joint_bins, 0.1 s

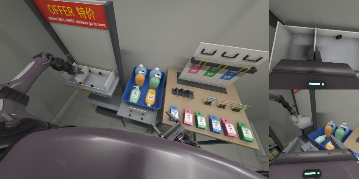R joints -27 74 -56 130 35 15 -154, 294 -107 332, 70 69 -17, 70 -71 0, 110. L joints 40 66 -39 57 -55 -4 -118, 580 572 292, 50 -5 -87, -9 -100 1, 3. Torso joints 770. Base. Camera 122 14 868, 54 10 -84, 19 -98 0

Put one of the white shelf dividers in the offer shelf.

128 128 128 128 128 128 128 255 128 128 128 128 128 128 128 51 128 128 128 128
